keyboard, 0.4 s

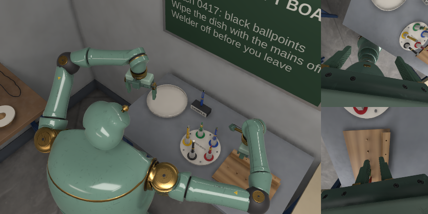R 341 1163 622, -1 100 1, 50 0 87, 24. L -111 965 824, 0 100 0, 93 0 -36, 110. Base. Camera 2166, -2 79 61, 100 3 0

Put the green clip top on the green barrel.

R> d45 f28 s64 q38 l1
